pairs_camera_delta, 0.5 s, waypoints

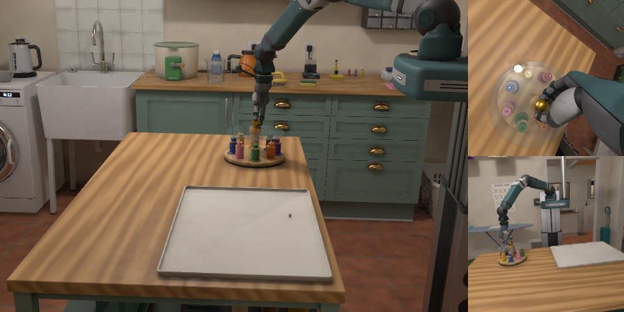R 80 -127 1919, -17 93 -31, 20 35 92, 20, tips 15 31 124, 23 66 125, 6 66 125. Base. Camera 1469, 2 -95 -31

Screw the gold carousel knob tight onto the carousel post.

position x=+0 y=+0 z=-2 rotation rx=-0.6 ry=+56.1 rz=+18.2 grip=-15 thumb thumb_x=+3 thumb_y=+21 thumb_z=-7 index index_x=-2 index_y=-13 index_z=-4 middle middle_x=+0 middle_y=-12 middle_z=-5 | base forward=+0 left=+0 turn_left=+0.0
